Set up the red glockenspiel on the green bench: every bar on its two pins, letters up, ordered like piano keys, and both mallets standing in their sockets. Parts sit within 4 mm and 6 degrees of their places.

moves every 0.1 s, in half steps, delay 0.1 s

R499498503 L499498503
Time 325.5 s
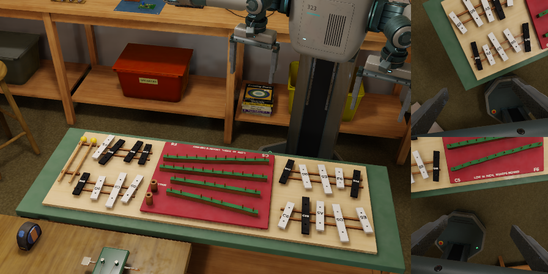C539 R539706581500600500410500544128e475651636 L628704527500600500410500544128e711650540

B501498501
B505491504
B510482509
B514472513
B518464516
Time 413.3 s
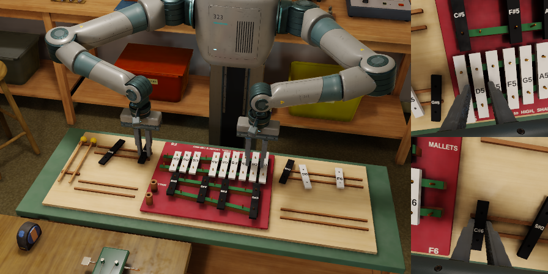C539 R447766550500600500402500518021e378685599 L541758528500600500402500518035e624673535

R513432487 L514470500500498500500
R530436469 L531478499502496499500
R547448444 L552486495500492500500e544488520
R566464422 L571494492501490502500
R580480403e584488398 L587498491501488502500
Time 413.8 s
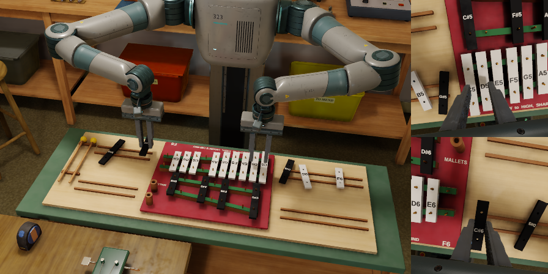C539 R450754546500600500402500518021e381680594 L544752528501600500401501516035e628670536

R592490391 L599498491501488502500
R596496383 L603498490500486500500
R596498383 L605498489500486500500e583502551
R593500385 L603498490500486500500e577500553
R583504399 L599500491500486500500
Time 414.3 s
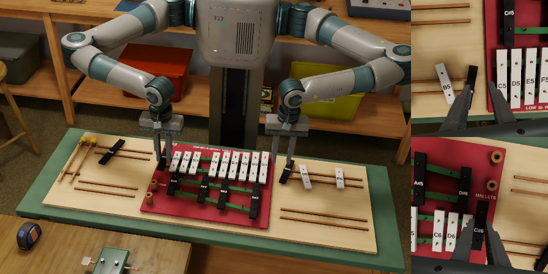C539 R468751524500600501402500518021e400678574 L564752525499600500400499507035e645671546

R569510415 L590504492500488500500
R551510439 L574508493499490498500
R530512462 L554512496499492498500
R514510481 L534514497
R505508492 L516512499
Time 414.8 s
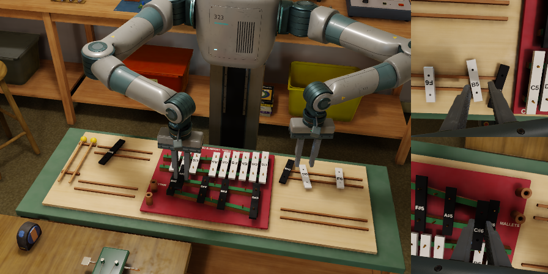C539 R481753507500600501402500518021e417679563 L581754523499600500400499499035e659672556

hold
R498502501 L501504502
hold
hold
hold
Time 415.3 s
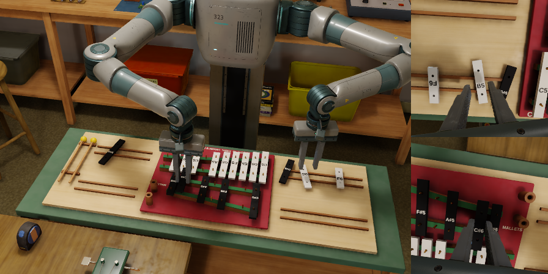C539 R482754506500600500402500518021e418680562 L583756523500600500400500498035e660673557

hold
hold
R498498504 L497496502
R495498503 L495496503
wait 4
R499500503 L499506503
R499504503 L499514503
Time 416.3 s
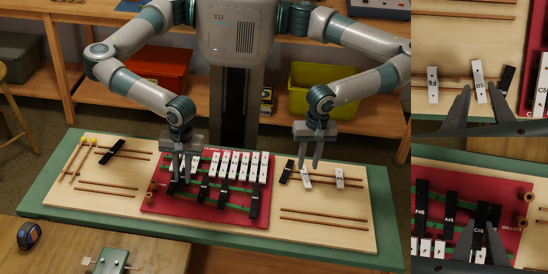C539 R482755506500600500402500518021e418680562 L583756523500600500400500498035e660673557

R499510503 L499524503
R499512503500502500500 L497530502
R499514503 L497534502500498500500
R499514503 L498536504
R499512503 L499534503
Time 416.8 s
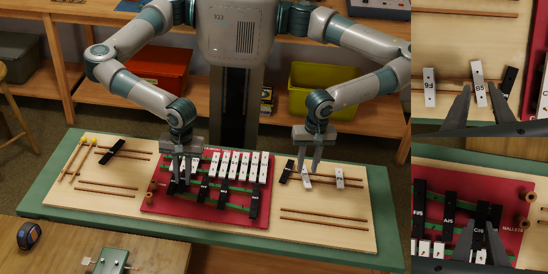C539 R482757506500600500402500518021e418682562 L583761523500600500400500498035e659675556

R499510503 L499528503
R499506503 L499522503
R499504503 L499514503e494502494
R498502501
hold
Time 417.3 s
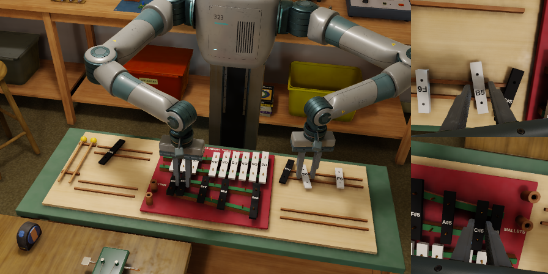C539 R482759506500600500402500519021e418683562 L583767523500600500400500497035e659678556

hold
R498498504 L498498501
hold
hold
R499498503500500500514 L497498502500500500465
hold
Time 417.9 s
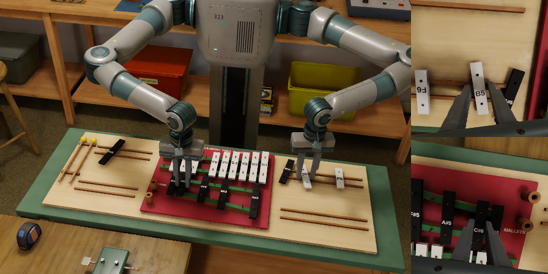C539 R482759506500600500402500518023e418683562 L583767523500600500400500497035e659677556

hold
L499498503
R498494501 L499492503
R497488502 L499484503
R497478502 L498468501
R498468504 L497452502
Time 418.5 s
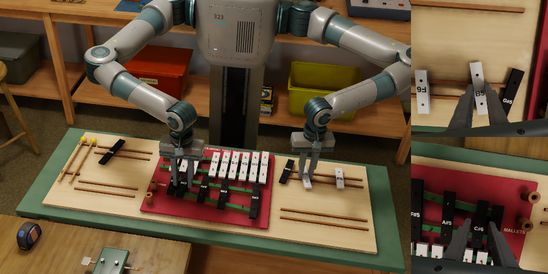C539 R482759506500600500402500519035e418683562 L583766523499600500400499497021e659677556

R493464507 L491438504
R484466515500502500500 L475430506502502499500
R462476529500504500500 L446434509502504499500
R436486548500506500500 L409448511501508497500e431468445
R409492566500508500500 L374464515499510498500
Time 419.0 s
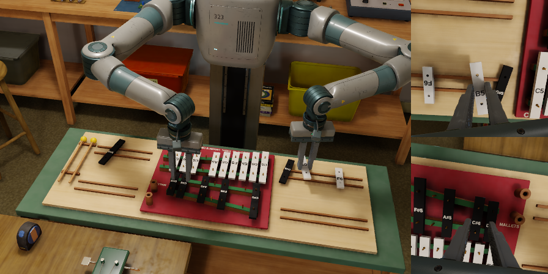C539 R480753508500600500402500519035e415679564 L580755523499600500400499498021e657673555

R388496582500512500500 L343480518499512498500
R376496592500514500500 L325490520500512500500
R372498597500514500500 L317496523501512502500e333496418
R369498599502514499500 L314498525499514503500
R369498599502514499500 L313498523499514503500
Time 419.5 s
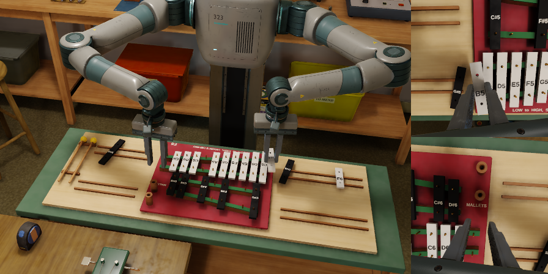C539 R458752523500600499404500527035e394679579 L549751526501600501400501505021e632669538

R369496599503514501500e407494622 L315500524498514501500
R369498599501514502500e414492629 L322502522498512501500
R375500595501512502500 L339504520498512501500
R387502587501512502500 L366508517499510503500
R408506571503510501500 L403510512
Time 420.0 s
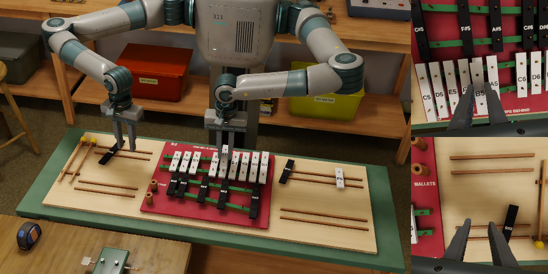C539 R431752543500600499407500536035e374678606 L512752530501600500401501515021e595669529

R434510552 L441510507499504503500
R460512533501504502500 L472510504
R481512519 L489508502
R492508510
hold
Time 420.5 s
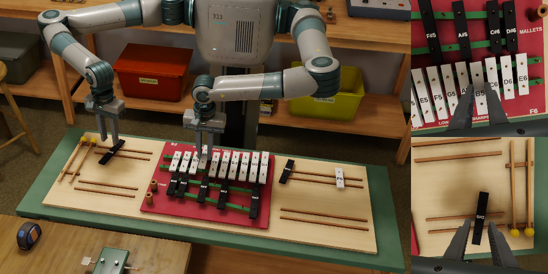C539 R417755553500600500409500540035e367679621 L499754532500600500402500518021e583672528

hold
hold
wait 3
R504496500 L506498501
R507496500 L507498500
hold
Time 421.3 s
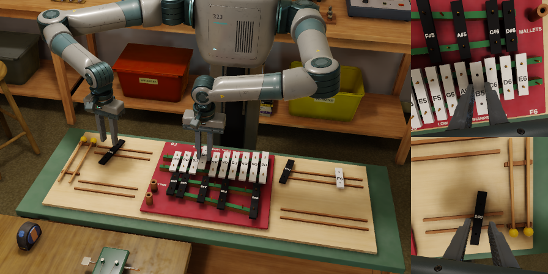C539 R417755553499600500409499541035e367680622 L499754532500600500402500518021e582672528

hold
hold
hold
R503504501 L501500502
R503510501 L503504501
R504520502 L503508501
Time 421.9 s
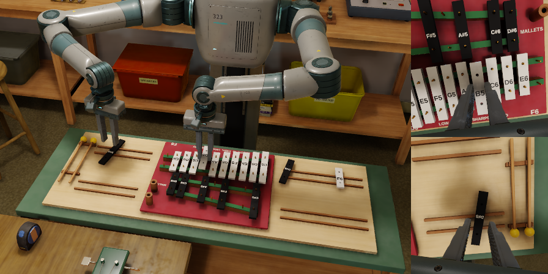C539 R417756553499600500409499541035e368680621 L499754532500600500402500518021e583672528

R504526502499502498500 L503510501
R502530503 L503510501
R502532503 L501512502
R502530503 L501512502
R504530502 L501512502
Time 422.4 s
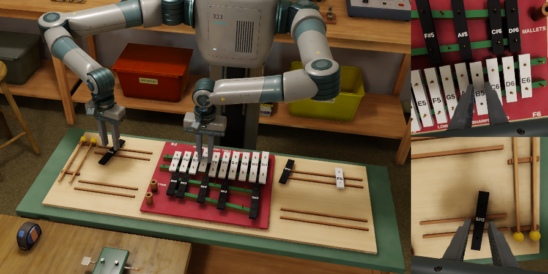C539 R417761553500600500409500541035e368682621 L499757532500600500402500518021e583674528

R503526501 L503510501
R503522501 L503508501
R501516502500500500500 L504506502
R501510502
hold
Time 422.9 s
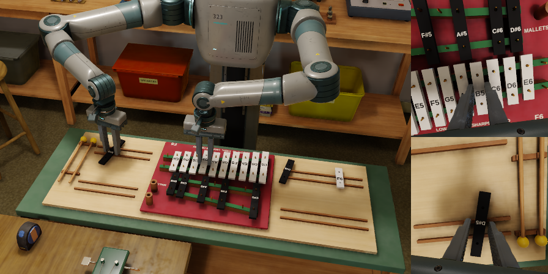C539 R418767553500600500409500541035e368684621 L499759532500600500402500518021e583675528

L501498502
hold
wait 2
R504498502500500500465 L501498502500500500514
hold
hold
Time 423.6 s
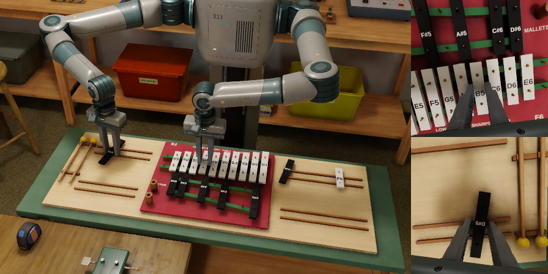C539 R417767553500600500409500541033e368685621 L499759532500600500402500518035e583676528

R501498502
R501496502
R501488502 L503492501
R501478502 L503484501
R503458501e501482497 L504472502e501480502
R507444500500502500500e500472496 L507466503
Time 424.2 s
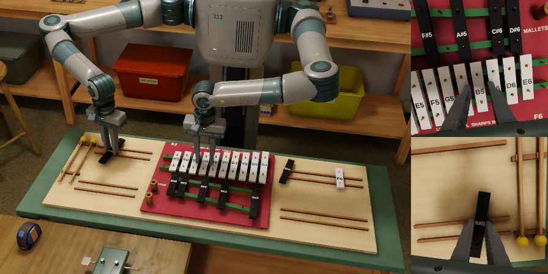C539 R417765553500600500409500541022e368684621 L499758531500600500402500518035e583675528

R517434494500510500500e505470482 L516466502
R534432486500522500500e513476465 L532470498
R563440469500546500500 L560480497
R593454452500568500500 L588490493
R624472437500588500500 L616496492500498500500
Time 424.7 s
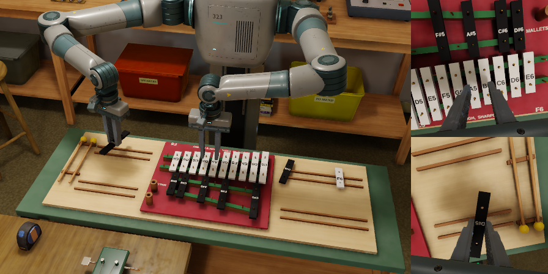C539 R423753550500600500417500555022e369679617 L505752531500600500402500518035e587670528

R641486428501600502500 L634498490
R654494422500610500500e591500353 L646498489e638498523
R659498419500616500500 L650498489e642496532
R661496418497620499500 L653498490e643496541
R663496416497620499500 L653498490e644500550
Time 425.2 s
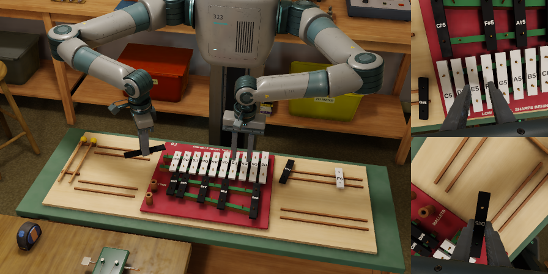C539 R452751534500600501475499597022e384679590 L532752528500600500401500517035e613670532

R664496415497620499500 L653500490e639504558
R665498417498620501500 L654500488500498500500e636504567
R664498415498622501500 L654500488e631504575
R664498415497622499500 L654498488e627504582
R663498416497622499500 L653498490e617508586
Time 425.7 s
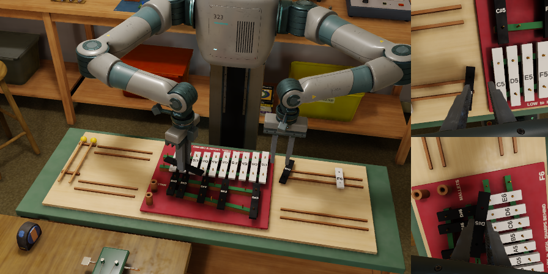C539 R486751516499600501556499583022e412679565 L564753526499600500401499517035e643670544

R661498418497620499500 L651496491e608506590
R657500418497618499500 L651498491
R649502421497612499500 L649498492
R629504431496598500500 L639500491499498498500
R605508444496580500500 L623502492
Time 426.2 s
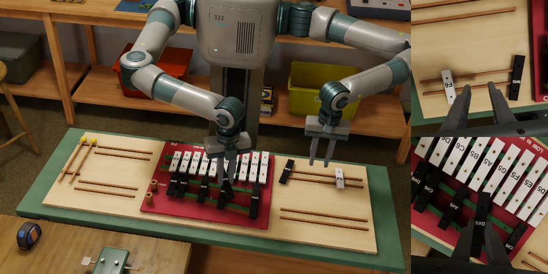C539 R518752499500600502599500515022e447681551 L595753523499600500401499516035e666672563

R569510463497556499500 L596508493
R538510478497534499500 L567512497
R514508489 L539514498e511500517
R502506496 L517512501e503496505
Le499496498
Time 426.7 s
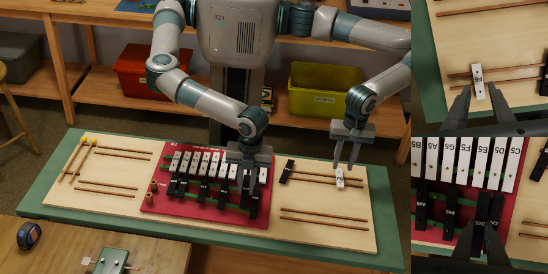C539 R530754493500600500599500483022e466682549 L612755521500600500401500516035e676674576

R499500503500502500500
R499498503
hold
hold
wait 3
R495498503 L497496502
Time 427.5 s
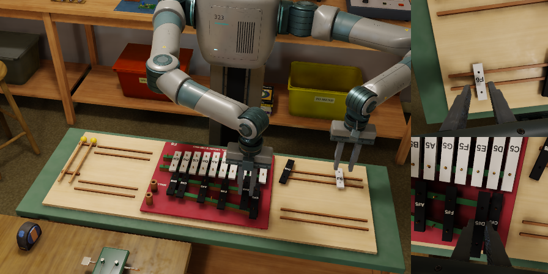C539 R530754493500600500598500482022e467682549 L612756521500600500401500516035e676673576

R493498504 L494496502
hold
hold
hold
hold
R498500504 L499506503
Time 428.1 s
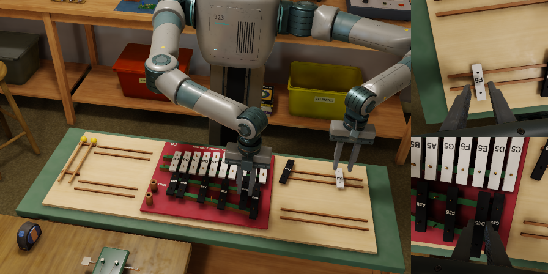C539 R530755493500600500598500482022e466683549 L611756521500600500401500516035e676673576

R498504504 L499514503
R498508504 L499524503502500499500
R498510501 L499530503
R498512501499500498500 L499536503
R499514503 L498536504
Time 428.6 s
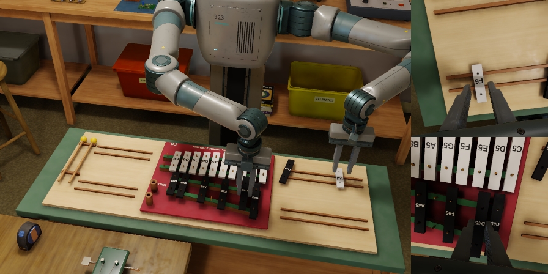C539 R530756493500600500598501482022e466683549 L612759521500600500401500516035e675674575

R498512504 L498534504
R498510504 L498528504
R498508504 L499520503
L499514503
hold
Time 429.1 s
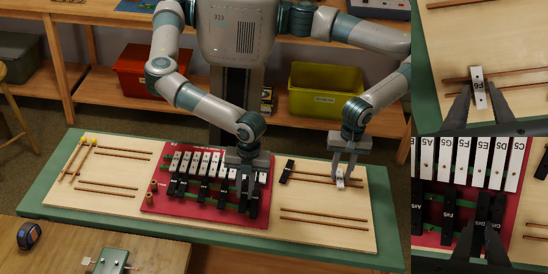C539 R530759493500600500598500482022e465685550 L611766521500600500401500516035e675677574

R498498501
hold
hold
hold
R499498503500500500514 L499498503500500500465
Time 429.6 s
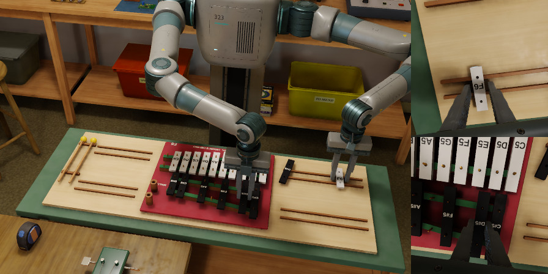C539 R530759493500600500598500482022e466685550 L612767522500600500401500516035e675677574

hold
hold
hold
R498496504 L498496501
R498488504 L498488501
R498476504 L498478501
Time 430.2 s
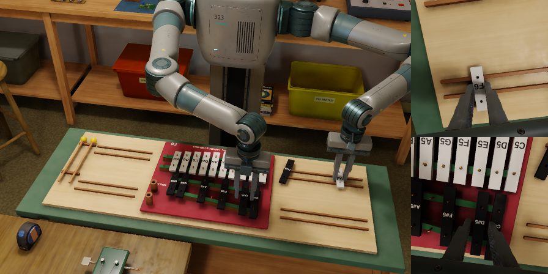C539 R530759493500600500598500482036e466685550 L612767522500600501401500516021e675677574

R497460502 L497458502
R495450503 L495444503500502500500
R488450508497500499500 L486432504500508500500
R476458511496500500500 L472430504500518500500
R451472520492500503500 L443440508500536500500
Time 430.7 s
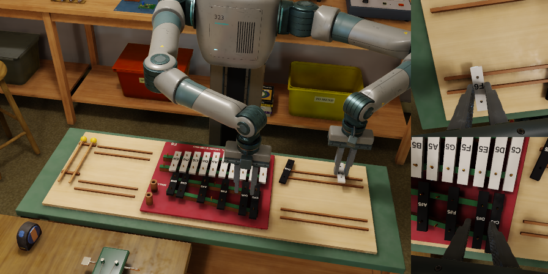C539 R529752493500600500598500482036e464681549 L611759521500600500401500517021e675675575

R422486527488500503500 L414454510500554500500e458476446
R393494538483500504500 L378472514500574500500e435478421
R369496544481500503500 L353486516500590500500e414482403
R353496552478500502500 L336494518500600500500e392488391
R345496555476500504500 L327496519500606500500e379488390
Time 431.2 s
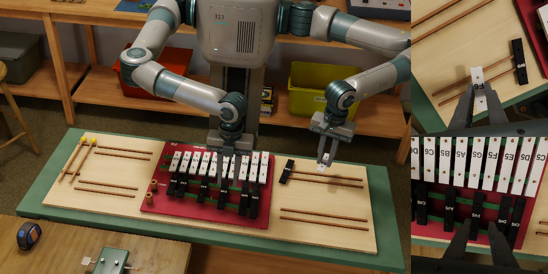C539 R513749498498599490598500482036e444678552 L593751523500600500416500554021e666671563

R343496559476500504500 L325496520501608502500
R341496560477500505500 L323496521501610502500
R340496558477500505500 L323498521499610503500
R340496558475500506500 L322498520499610503500e340496418
R340496558475500506500 L322498520499610503500
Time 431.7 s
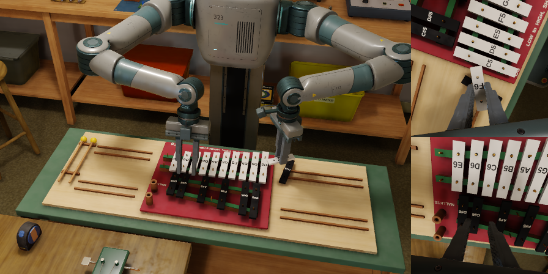C539 R482749509495596473598500482036e410677567 L558751526501600501476499597021e639669542

R340496558474500505500 L324498518498610501500
R342496557474500505500 L325498520498610501500
R342496557474500505500e382510652 L325498520499610503500
R342494557475500506500e395504658 L325498520499610503500
R342492557475500506500 L325498520499610503500e328508487
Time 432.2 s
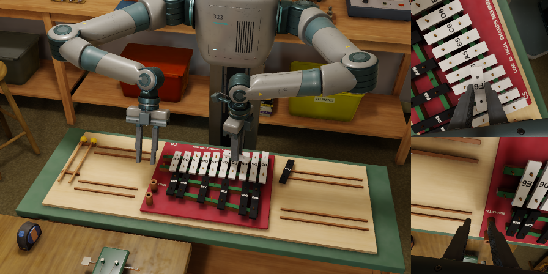C539 R449748520492589455598499482036e382679594 L522751530501600500552499586021e605669530

R344492558475502506500 L327498519499610503500e328508499
R344492558474502505500 L328496518499608503500
R348492555474500505500 L336498518499604503500
R352494555475500506500 L349500517499596503500
R369500549477500505500 L376504514499580503500
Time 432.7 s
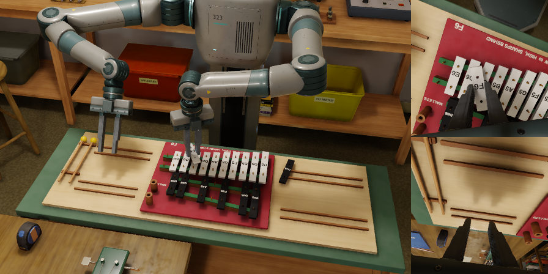C539 R416747531489580440598500482036e365680631 L486751533501600501597499526021e570671530

R390510543482500505500 L407508510499562503500
R420524530486500504500 L441510505498540504500
R446536520 L468510502499522503500
R473538513 L487510501498510501500
R487532506
